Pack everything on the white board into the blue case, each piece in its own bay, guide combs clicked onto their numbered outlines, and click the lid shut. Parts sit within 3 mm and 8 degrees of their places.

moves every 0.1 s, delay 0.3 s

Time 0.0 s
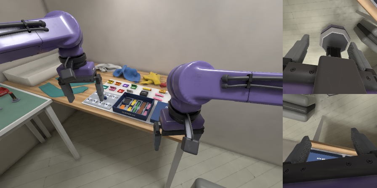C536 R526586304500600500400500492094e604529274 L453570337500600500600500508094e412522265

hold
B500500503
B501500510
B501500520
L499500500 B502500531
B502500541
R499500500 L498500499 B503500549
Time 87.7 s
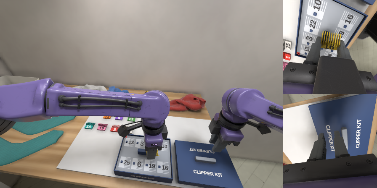C536 R571610318500600500488500401023e632569263 L510608312499600500508500400040e433537289

L501508499
hold
hold
hold
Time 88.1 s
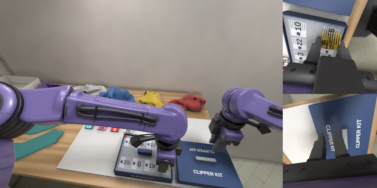C536 R571610318500600500488500401023e632569263 L520613303500600500489500401040e439539291

L500505500500500501490
L500510500
L500513500
L500513500
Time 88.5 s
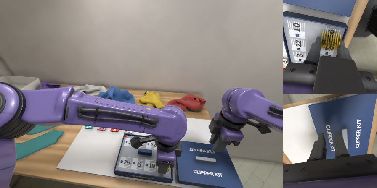C536 R571610318500600500488500401023e632569263 L520614303500600500489500401040e439540291

L500512500
L500512499
L500512500
L500513500
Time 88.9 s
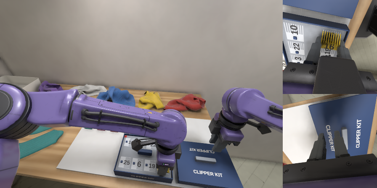C536 R571610318500600500488500401023e632569263 L520619303499600500489500401039e440541292

L500514500499501500500
L500512500
L500507500e498506503
L500501500e498503502
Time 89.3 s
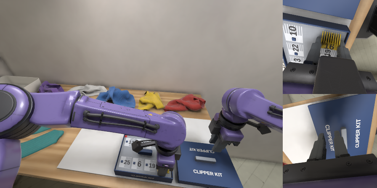C536 R571610318500600500488500401023e633569263 L520620304500600501489501401039e441542293

L500500500
hold
hold
hold
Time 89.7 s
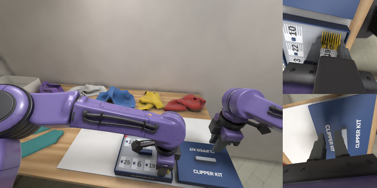C536 R571610318500600500488500401023e633569263 L520620303500600500489500401039e440542293

L500500500499500500510
L500500500499500500504
L500497499
L500493499
L500487500
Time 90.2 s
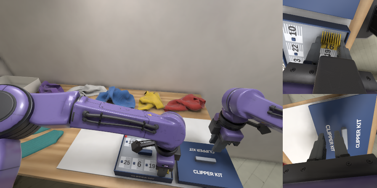C536 R571610318500600500488500401023e632569263 L520620303500600500489500401040e440542293

L500480500
L499475502500499500500
L497474504500496500500
L490478512500488500500e491491493
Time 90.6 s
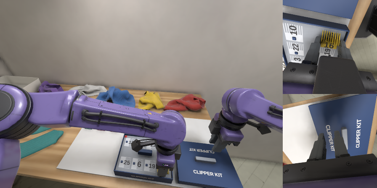C536 R571610318500600500488500401023e632569263 L520618303500600500489500401043e440541292

L481487524500476500500e487492494
L472494537500463500500e483493493
L465498547500453500500e483492492
L460501552500448500500e484493492
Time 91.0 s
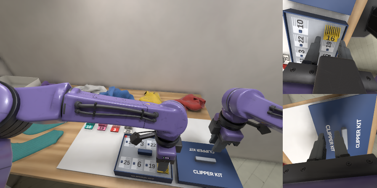C536 R571610318500600500488500401023e632569263 L519610305500600500493500400043e438537290

L458503554500445501500e488494494
L457507555500445501500e492497497
L457511556500444501500e496500500
L459515553501447500500e498503502
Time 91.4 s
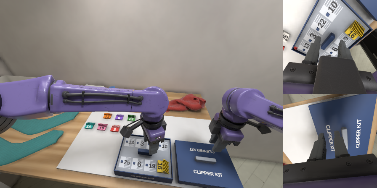C536 R571610318500600500488500401023e632569263 L508608319500600499541499409043e433535287

L463516549501452500500e501506504
L471514538501462500500e502506505
L481509525501474500500
L490505513501486501500
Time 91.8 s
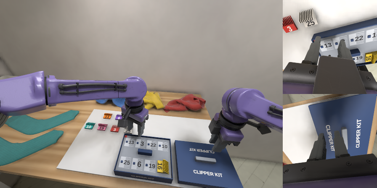C536 R571610318500600500488500401023e632569263 L494612337500600499588499453043e430535287

hold
L499501502
L500500501500500500500
hold
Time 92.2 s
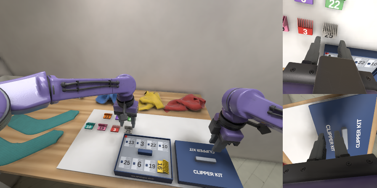C536 R571610318500600500488500401023e633569263 L485615347500600500599500488043e431536288

L500500500
L500502499500500500508
L500510499500501500500
L500519499
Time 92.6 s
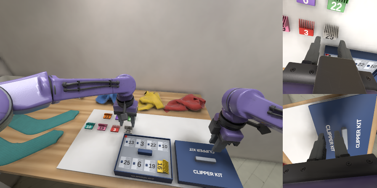C536 R571610318500600500488500401023e632569263 L485616348500600500599500489043e431537288

L500526500
L500527500500501500500
L500523500
L500517500
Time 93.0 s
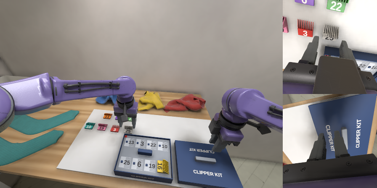C536 R571610318500600500488500401023e632569263 L485618348500600500599500488051e432537289

hold
hold
hold
hold
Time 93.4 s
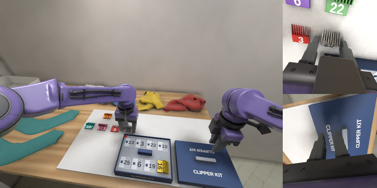C536 R571610318500600500488500401023e632569263 L485626348500600500599500488051e432540291

L500500500500500500484
hold
hold
hold
L500497499e496501500
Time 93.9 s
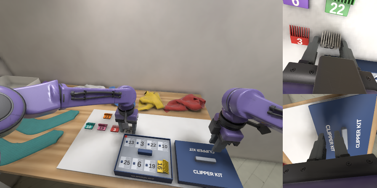C536 R571610318500600500488500401023e632569263 L485628348500600500599500488043e433541291

L500490499500500500495
L500479500
L500467500
L500463498500502500500
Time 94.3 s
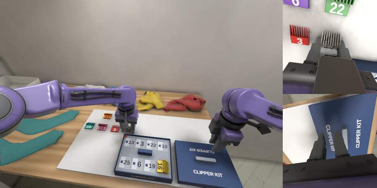C536 R571610318500600500488500401023e632569263 L485627348500600500599500488039e432541291

L499466494500506500500
L499476484500517500500
L499487471500533500500e477495491
L499495457500547500500e468499491
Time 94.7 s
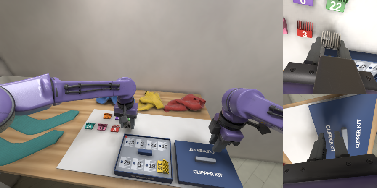C536 R571610318500600500488500401023e632569263 L485617347500600500599500486039e431537289

L499499448499557500500e463503491
L499500443499562500500e464506491
L499502442499564500500e465510492
L498503443500563500500e468512494
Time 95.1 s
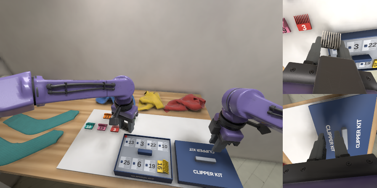C536 R571610318500600500488500401023e632569263 L485612337500600500586500450039e425535285

L498504446500560500500e472513496
L499504455499550500500e479512498
L499504468499536500500
L500503482499520500500
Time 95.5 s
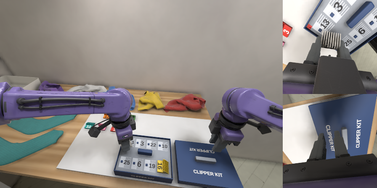C536 R571610318500600500488500401023e632569263 L485613318500600501530501405039e413537282

L500502492500509500500
hold
hold
hold
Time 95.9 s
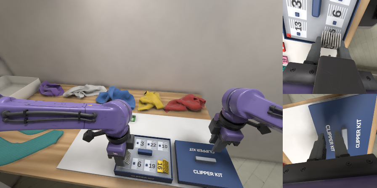C536 R571610318500600500488500401023e632569263 L485614308500600500490500401039e407540281

L500505500500500500492
L500510500
L500513500
L500513500
L500512500
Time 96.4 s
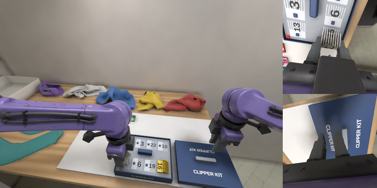C536 R571610318500600500488500401023e632569263 L485614307500600500488500401039e407541281

L500512500
L500512500
L500513500
L500514500499501500500
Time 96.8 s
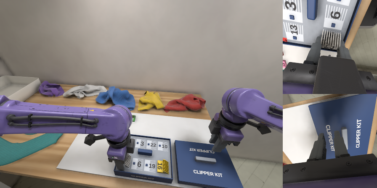C536 R571610318500600500488500401023e632569263 L485619307500600500488500401039e407542283

L500512500
L500506500e499506503
L500501500
L500500500
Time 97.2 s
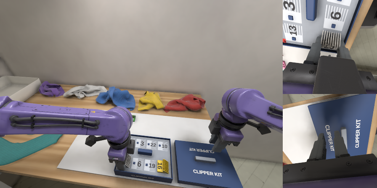C536 R571610318500600500488500401023e633569263 L485620308500600500488500401039e408542284

hold
hold
hold
hold
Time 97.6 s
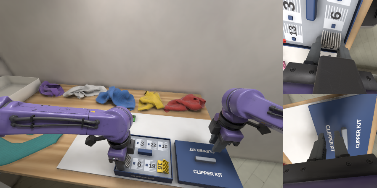C536 R571610318500600500488500401023e632569263 L485619307500600500488500401039e408543283

L500500500500500500510
L500500500500500500504
L500497500
L500493500
L500485500
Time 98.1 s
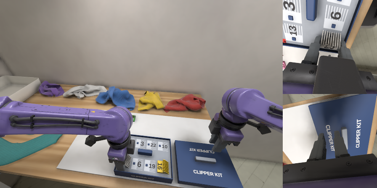C536 R571610318500600500488500401023e632569263 L485620307500600500488500401048e408543283

L500478500
L498473502500499500500
L495472505500496500500
L486477514500487500500e492494489
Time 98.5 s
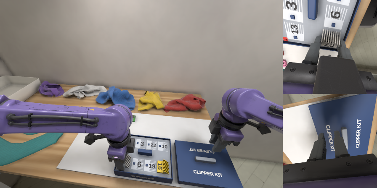C536 R571610318500600500488500401023e632569263 L485617307500600500488500401043e408542283

L473486526500475500500e487498488
L459494539499463500500e483501488
L448499548500454500500e483501487
L443502554500449500500e486501490
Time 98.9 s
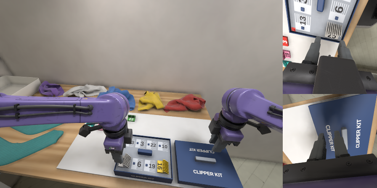C536 R571610318500600500488500401023e632569263 L482608310500600500496500400043e406538279

L440505556500446501500e490502493
L440510557500445501500e495504499
L439517557500445501500e499507505
L441522555501447501500e502509509
